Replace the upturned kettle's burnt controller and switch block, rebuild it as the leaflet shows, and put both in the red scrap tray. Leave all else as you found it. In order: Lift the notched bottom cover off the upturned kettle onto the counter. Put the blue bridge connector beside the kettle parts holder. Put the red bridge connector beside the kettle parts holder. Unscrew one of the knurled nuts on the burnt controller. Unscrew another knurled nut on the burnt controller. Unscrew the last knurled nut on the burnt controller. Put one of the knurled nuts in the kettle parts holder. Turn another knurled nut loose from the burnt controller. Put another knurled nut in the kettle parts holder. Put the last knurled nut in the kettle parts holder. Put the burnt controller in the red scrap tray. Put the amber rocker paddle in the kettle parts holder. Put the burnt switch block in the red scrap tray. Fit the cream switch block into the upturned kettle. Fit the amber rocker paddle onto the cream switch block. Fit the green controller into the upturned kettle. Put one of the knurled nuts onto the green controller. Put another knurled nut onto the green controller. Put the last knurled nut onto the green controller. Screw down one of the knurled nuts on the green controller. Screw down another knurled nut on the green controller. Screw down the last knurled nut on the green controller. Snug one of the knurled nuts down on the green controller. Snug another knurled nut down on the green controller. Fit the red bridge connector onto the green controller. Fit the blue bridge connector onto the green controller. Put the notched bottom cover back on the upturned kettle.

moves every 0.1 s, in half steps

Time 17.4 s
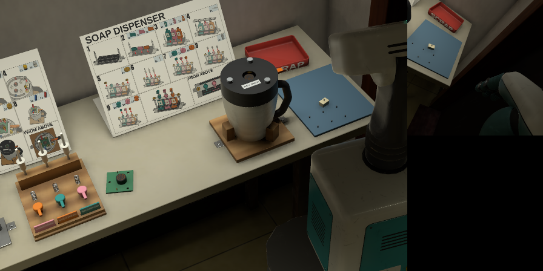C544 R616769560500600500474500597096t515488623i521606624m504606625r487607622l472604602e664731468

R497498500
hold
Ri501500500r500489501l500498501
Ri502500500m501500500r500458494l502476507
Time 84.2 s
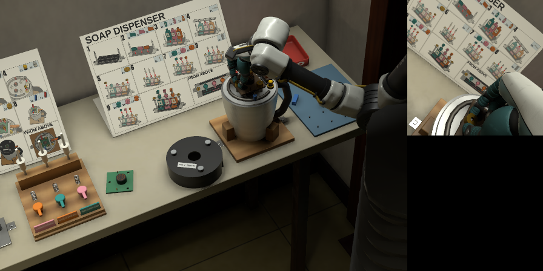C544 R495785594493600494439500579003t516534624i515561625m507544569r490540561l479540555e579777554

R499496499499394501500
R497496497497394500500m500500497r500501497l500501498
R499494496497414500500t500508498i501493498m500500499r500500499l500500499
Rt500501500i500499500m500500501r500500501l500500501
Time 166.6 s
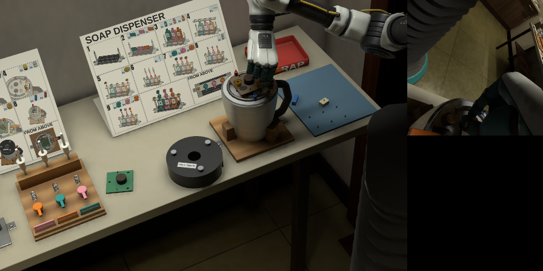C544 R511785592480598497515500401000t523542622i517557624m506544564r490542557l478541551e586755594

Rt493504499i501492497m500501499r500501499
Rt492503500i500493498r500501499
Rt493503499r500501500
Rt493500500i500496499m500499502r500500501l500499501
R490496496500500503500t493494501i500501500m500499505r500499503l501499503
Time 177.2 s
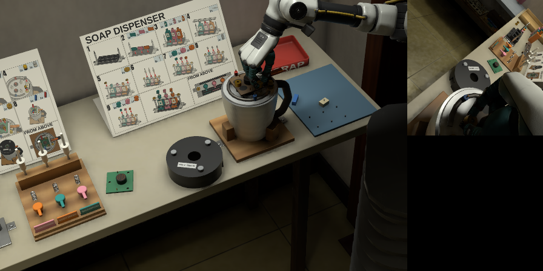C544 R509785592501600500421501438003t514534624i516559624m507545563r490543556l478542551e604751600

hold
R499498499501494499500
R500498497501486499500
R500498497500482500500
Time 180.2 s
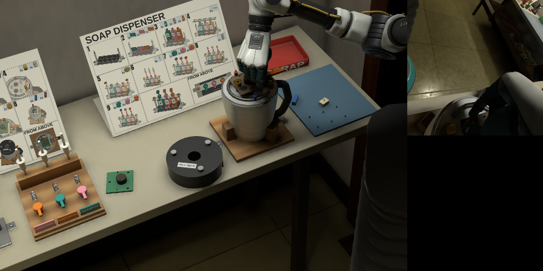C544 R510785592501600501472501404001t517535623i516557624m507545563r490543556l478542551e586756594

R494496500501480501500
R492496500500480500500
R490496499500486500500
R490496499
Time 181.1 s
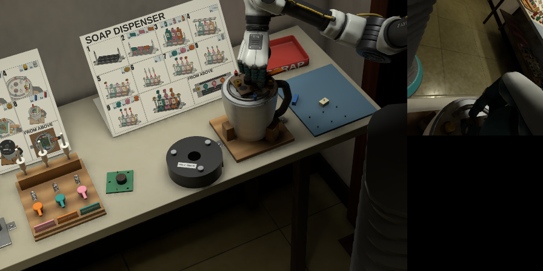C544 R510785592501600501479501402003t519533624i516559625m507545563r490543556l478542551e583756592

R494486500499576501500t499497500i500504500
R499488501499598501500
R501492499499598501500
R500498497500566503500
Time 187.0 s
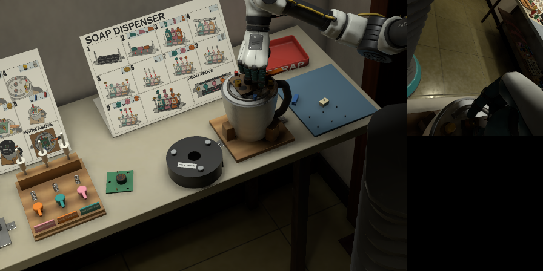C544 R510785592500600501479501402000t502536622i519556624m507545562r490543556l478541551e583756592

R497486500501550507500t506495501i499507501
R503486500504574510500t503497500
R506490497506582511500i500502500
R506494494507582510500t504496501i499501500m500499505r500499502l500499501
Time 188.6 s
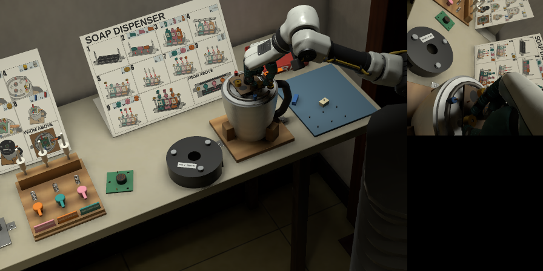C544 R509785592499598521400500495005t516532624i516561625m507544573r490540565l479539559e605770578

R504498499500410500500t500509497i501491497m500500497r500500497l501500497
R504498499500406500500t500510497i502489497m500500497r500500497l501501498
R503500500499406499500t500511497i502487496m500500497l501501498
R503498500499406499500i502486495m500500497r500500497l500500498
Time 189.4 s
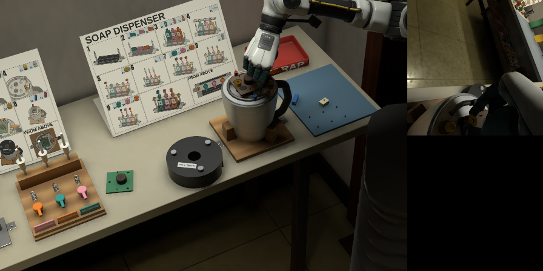C544 R510785592480598505479501402004t516533624i516560625m507544566r490541558l479540553e597751599

R499498499500418500500t499511496i502487496m500501497r500501498l500501499
R499498496499458499500
R500498497
Ri502488496r499502499l500501499
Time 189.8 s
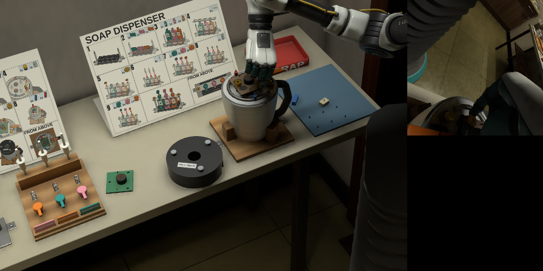C544 R510785592479598497515500401005t516533624i516560625m507545563r490541556l478541552e585755594

hold
Rt499508498i501492498r500501500
R499496496500504500500t500502500i500498500r501499500l500499501
R499496496500520500500t500498500i500502500
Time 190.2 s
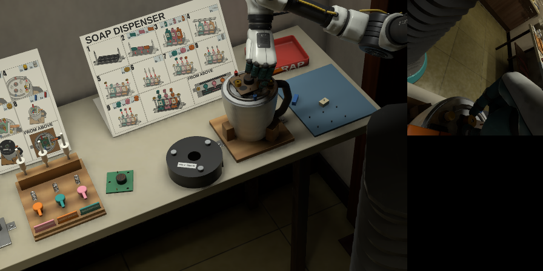C544 R510785592479598497514500401006t516532624i516560625m507545563r490542556l478542551e585755594

R500494494501558501500t500498500i500503500r500499500
R500494494503590500500
R501494493500602500500
R500494494499598501500i500501500m500500501r500500501
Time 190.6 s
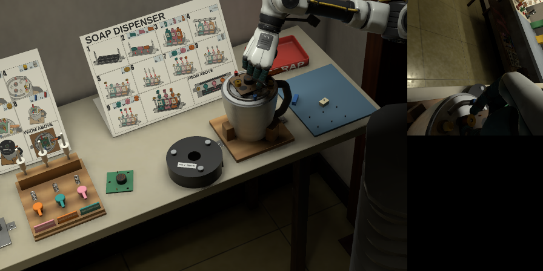C544 R509785592482598509462501407009t516530624i516563625m507545563r490541556l478541552e602749601

R499496493500594503500t499499500i499502500m500499505r500498503l500500503
R496496493500594503500m500499504r500499506
R493496493500592503500
R494498494501592501500t499504500i500495500m499500508r500500507l501498506
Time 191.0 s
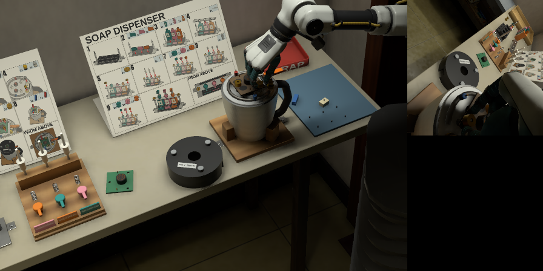C544 R510784592490598518414500449010t516529624i515565625m507544567r490540561l478541555e612752598

R494502497501592501500i501495500
R494502497501590499500i501495500
R497502497501564499500t500501500i500498499
R500502497501528499500t502506498i501493497m500500499r500501498l501500499
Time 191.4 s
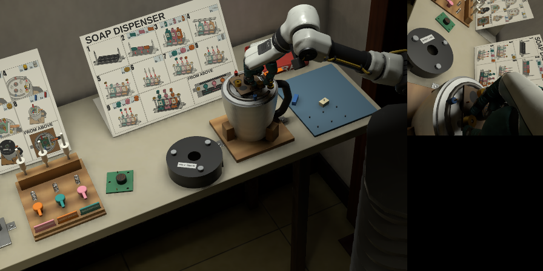C544 R509785592500598520400500500006t514532624i516562626m506544574r490540566l478539560e603773574

R501500501501482499500t502512496i502488496m500500497r500500497l501500497
R504500501501442499500t501508498i501491498
R506498500501416499500t500507498i500494498m500500497r500500497l501500497
R506498500500408500500t499508498i501492498m500500497r500500497l501500497
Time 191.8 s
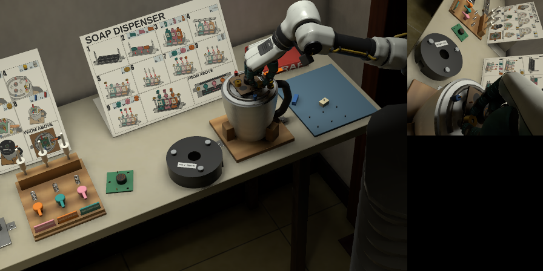C544 R509785592495598521404501474003t517534624i515561625m506544571r491540563l479539557e610763588

R503500500500406500500t499508497i502489496m500500497
R501500501500408500500t498509497i502488496m500500497r500500497l500500498
R501498501499406499500t498510497i502487496m500500497l500500498
R500498503499406499500i502488496m500500497r499500497l500500498
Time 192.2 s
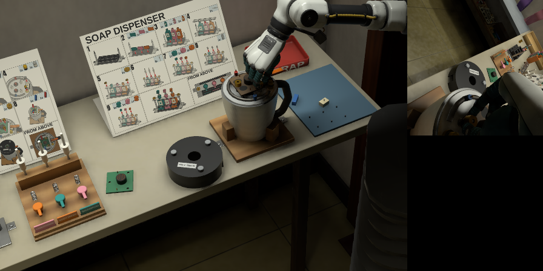C544 R510785592484598514439501421003t516534623i516560625m506544568r491540559l479539554e608747602

R500498503497402500500m500500497r499501498l500501498
R499498504499396501500m500500497
R497498503499400501500t499507498i501492498
R496496499499438499500t500502499i500497499m500500501r500499500l500499501
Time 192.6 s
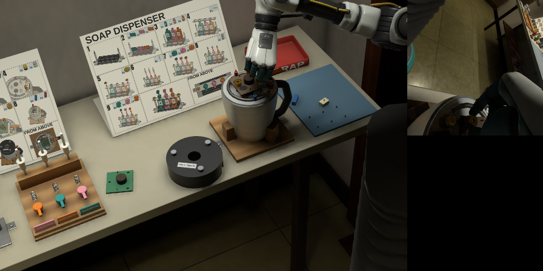C544 R510785593478598500503500400003t516534624i516560625m506544564r490541558l479540552e590754596

R496494496500488497500t500498500i500501500r500499501
R497494494501546499500t499497500i500503500
R500494494501588501500m500500501
R501494493500602500500t499499500
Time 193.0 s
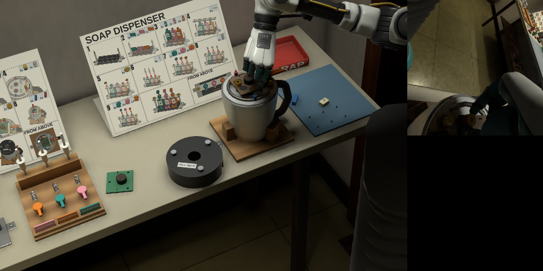C544 R509785593480598505481501402008t516531624i516563625m506544566r490540559l478539553e596752599

R500494492499598501500
R497494492500594503500
R497496492500594503500
R494496492500594503500
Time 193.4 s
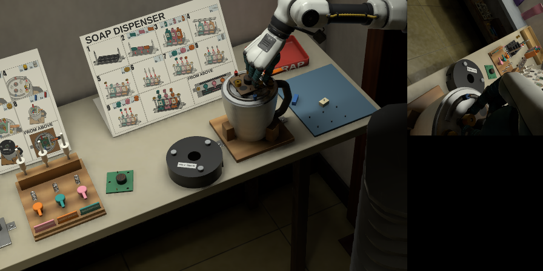C544 R510784592487598516424501435008t516531624i516564625m506544566r490540559l478539553e611748602

R494498494500592500500t499503501i500501500m500499508r500501508l501500506
R494502497500590500500
R494504497503588500500t499500500i500499500r500501506
R496502496503568500500t500504498i500493498m500501501r500500501
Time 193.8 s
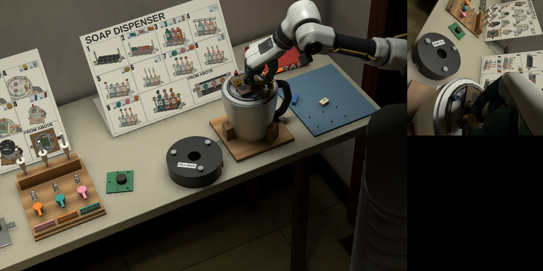C544 R509785592498598520400500492007t515532625i516565625m506543574r490540566l479539559e606769580

Rt501509497i501488497m500500497r500500497l500501498
R500500500501486499500t501513496i502486496
R503500500501444499500m500500497r500500497l501500497
R506498500501418499500t501513496m500500497r500500497l501500498
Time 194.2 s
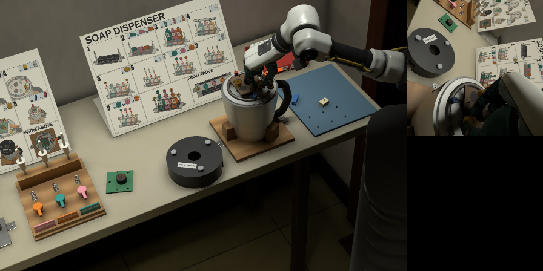C544 R509785592498598521401500490003t516533624i516560625m507543571r490540563l479540557e607768581

R506498500499410499500m500500497l501500498
R503500500499406499500t499511496m500500497r500500497l500500498
R501500501499406499500m500500497r500500497l500500498
R501498501499406499500
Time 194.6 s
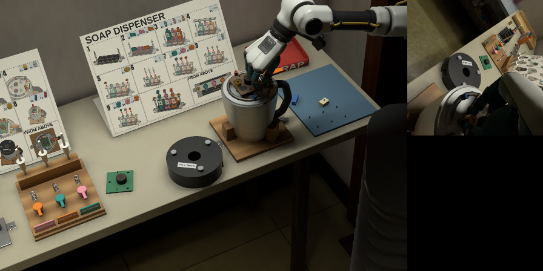C544 R510785592487598516426501433002t517535623i516561625m507543567r490540560l479540554e611749601

R500498503497404500500m500500497r500501497l500501498
R499498501499402501500
R499498501499396501500
R499498501499396499500t499508498i501491497m500501499
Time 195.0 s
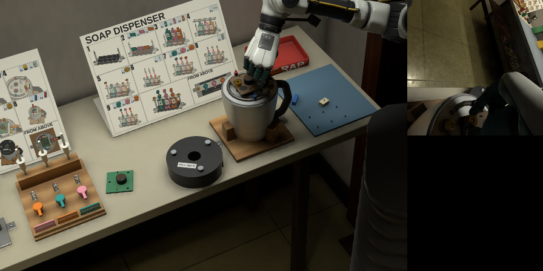C544 R510785592479598504484501401002t516535623i516561625m507543564r490541557l479541552e596752599

R497496497499432499500t500503499i501497499m500501500
R497494494499482499500t500499500i500501500m500500501r500500501
R500494494500542500500t500498500i500503500
R500494494500584500500t499499500
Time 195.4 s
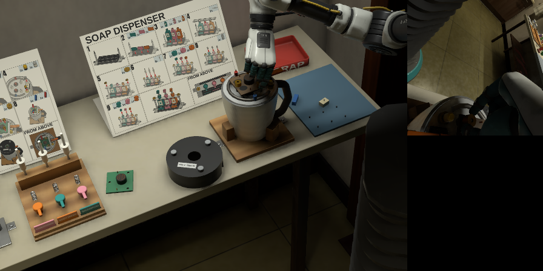C544 R509785592479598500501500400006t518532624i516562625m507544565r491541558l479541552e590754596

R501494493500600500500
R500494492500598500500
R499494490500594503500
R496496493500594503500l500500501
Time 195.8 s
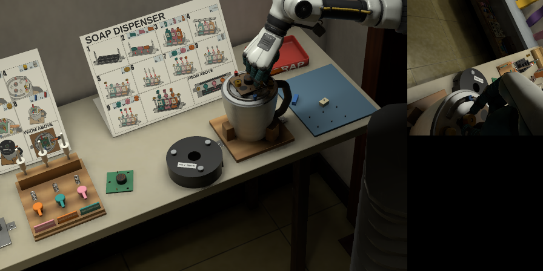C544 R510784592485598514437501422007t517532624i516564625m507544565r491541558l479541552e608747602

R496498493500594503500
R494500494501592501500t498498500i499502500m499500509r500499508l500498507
R494500494500590500500t499503499i500497499r500499507
R494502497500590500500t500508498i501492498m500500504r499500503l500500503
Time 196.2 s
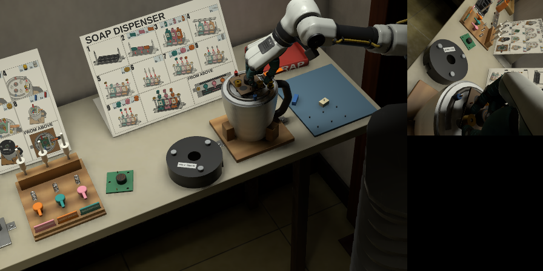C544 R509784592495598520403500475008t516531623i516565625m506543571r491540564l479539558e610762588

R494502497501572499500t500502501i500498501m500501503r499500502l500500502
R499502496t499498501i499503501
R501502499503490497500t500503499i500498499m500500501r500500501l501500501
R503500500501448499500t501509497i501492497m500500497r500501497l501501497
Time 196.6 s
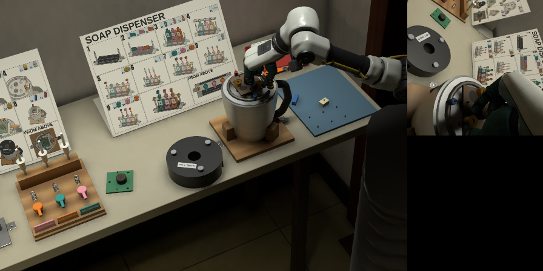C544 R509785591501598520400500506007t515532624i516564625m506544574r490540565l478539559e604772574

R504498501500422500500t501515496i502486496r500500497l501501497
R504498501500410500500i501489497m500500497r500500497
R503498500500406500500t499512497m500500497r500500497l500500498
R500498500500404500500i502488496m500500497l500500498
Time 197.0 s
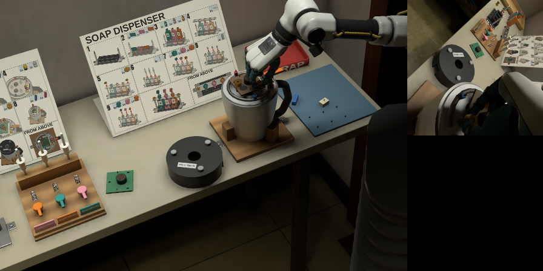C544 R510785592489598519415501447002t517536624i515562625m506544570r490540562l479540556e612752598

R499498501499404499500t498510497i502487496m500500497r500500497l500500498
R499498501497404500500m500500497r500501497l501501498
R499498501497402500500
R499498501499398501500t498511496m500500497r500501498l500501498
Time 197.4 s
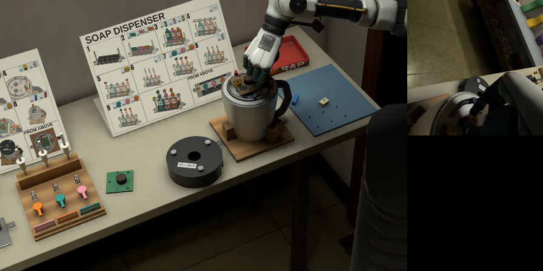C544 R510785592481598510458501409002t517535624i516561625m506544567r490541559l479540554e602749601

R497498500500396500500t499509497i502491497
R496496499499430499500t500504499i501497499m500500499l500499500
R496494496499476499500t501499500i500501500m500500502r500500501l500500501
R499494493500536500500t499498500i499503500m500500502
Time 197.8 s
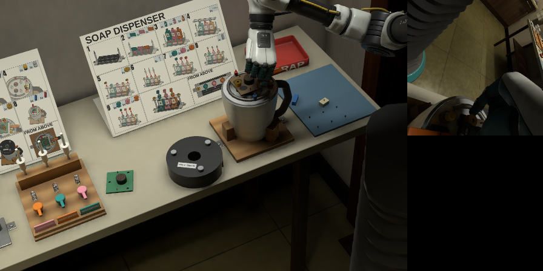C544 R510785593479598498511500401004t518534624i516561625m507544565r490541558l478540553e587754595

R501494493500580500500t499498500
R501492493500600500500
R500494492499600501500i500501500
R497496492500596503500
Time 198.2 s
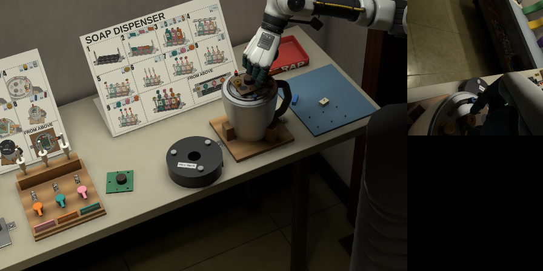C544 R510784592483598511452501412007t517532624i515564625m507544566r490541558l478541553e605748602

R496498493500592503500t499498500m500500501r500499501l501499501
R493496493500592503500t499497500m500500502r500500502l500500502
R494498494500592500500t498503500i500498501m500500508r500499507l501498506
R496500496500592500500
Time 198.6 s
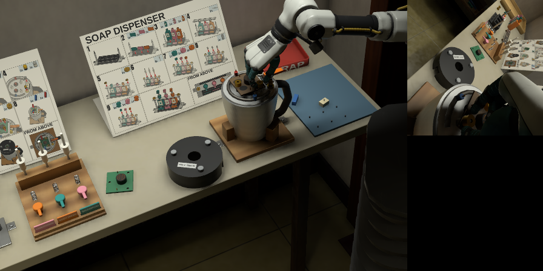C544 R509784592492598519409500459009t516530624i516564625m507544569r490541561l478540556e612755595

R494502497503592500500i500497500
R496502496503574500500t500501500l500500501
R497502494501538499500t501506498i501494498m500500499l500501499
R500502497501496499500t502512496i501489496m500500497r500500497l500500497
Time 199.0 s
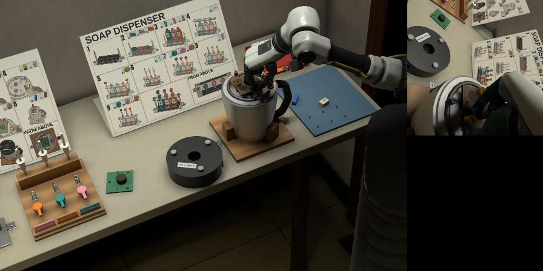C544 R509785591501598520400499507005t515533624i516562625m507544574r490540566l479539559e603774572

R501500501501452499500t502512496i502489496l501500497
R504498501501422499500t501510497i501493498m500500497r500500497l501500497
R504498501501410499500t500511497i501492498m500500497r500500497l501501498
R503500500499408499500t499512496i501490497m500500497l500500498
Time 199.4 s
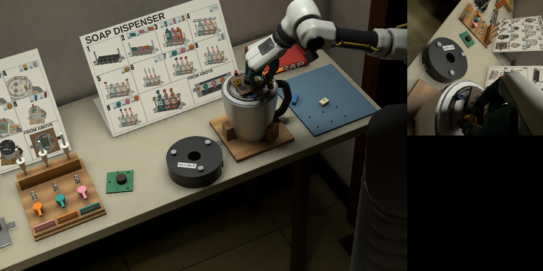C544 R510785592494598521405500470003t517535624i516561625m507544571r490540562l479539556e611758592

R500500500499406499500i502488496m500500497r500500497l500500498
R500498500497406500500i502487496m500500497r500500497l500500498
R499498501497406500500m500500497l500501498
R499498501499404501500t499512496m500500497r500501498l500501498
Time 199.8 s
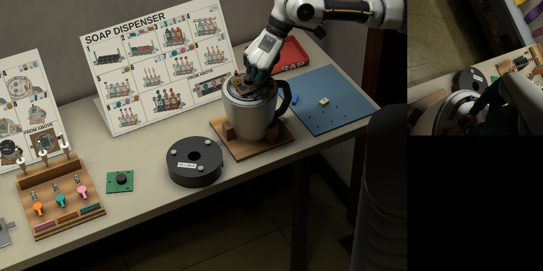C544 R510785592483598512448501415003t516535624i516561625m507544567r490540559l479540553e606748602

R499498501500396500500
R499498501500394500500m500500497r500501499l500501499
R496498499499420499500
R496498496499462499500t498512496m500501498r499501499l500501499
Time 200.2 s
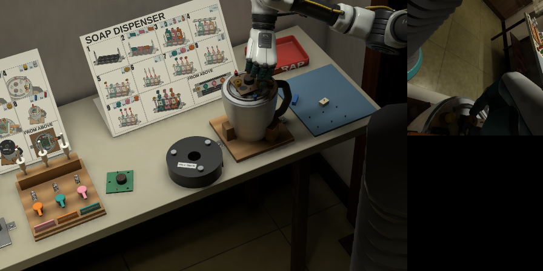C544 R510785593479598498511501401003t517535624i516560625m507544563r491541557l478541552e587754595

hold
hold
Rr500502499
R497498494t498507498i501493498r500501500
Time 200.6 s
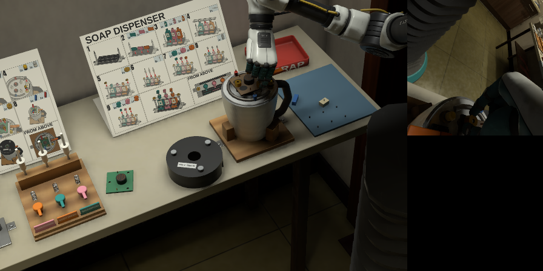C544 R510785593479598498514501401003t516534624i516560625m507545563r490542556l478542551e585755594

R497496494500502500500t500501500i500499500r500499500
R497496494500522500500t501498500i500502500
R497494494500560500500t500498500i500503500r500499500
R499494493500592500500
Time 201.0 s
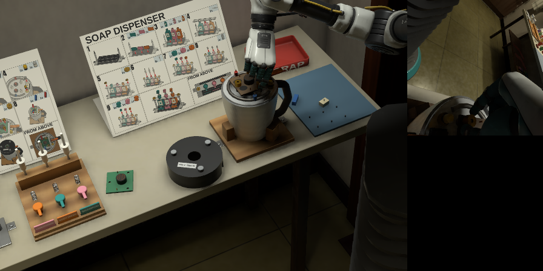C544 R509785592480598502496501400007t517532624i516562625m507545563r490541556l478542551e591753597

R501494493499600501500
R500494492500596503500t500499500m500500502r500500502l500499501
R499496493500594503500t499498500i500501500r500500504
R496498493500594503500m500497504r500499503l501498505
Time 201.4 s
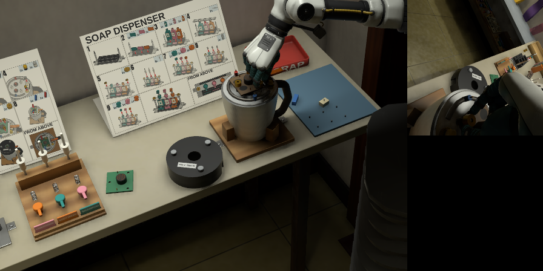C544 R510784592485598515433501426009t517531624i516564625m507545564r490541558l478541552e609747602

R493498493499594501500t498500500i499501500m499499506r500499507
R493498493500592500500t499502500i500499500m499499509r500500506l501499507
R494502497501590501500t500507499i501494499m499500506r500500504l500500503
R496504499503588500500t500504500i500496500m500500505r500500502l500500503
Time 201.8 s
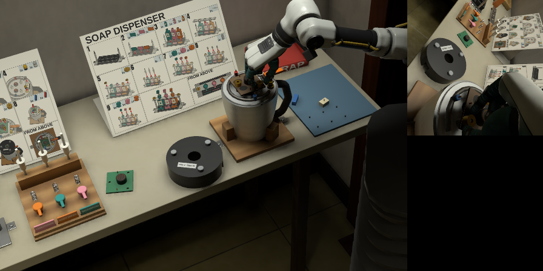C544 R509784592496598520402500480007t515532624i516563625m506543572r490540565l479539558e609764586

R497502497501562499500t500499500r500500501
R499502496501524499500t501502500
R501500499503476497500t501508498i501494498m500500498r500501498l500500499
R504500501501438499500t501513496i502489496m500500497r500500497l501500497
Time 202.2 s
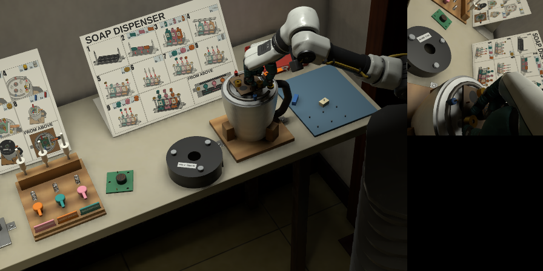C544 R509785591500598521400500500005t515533624i515561625m506543574r490540566l479539559e604772576

R504498501500416500500t501513496i502489496m500500497
R504498499500408500500t499513496i502489497m500500497r500500497l501501497
R503498500499406499500m500500497r500500497
R500498500499406499500i502488496m500500497l500500498
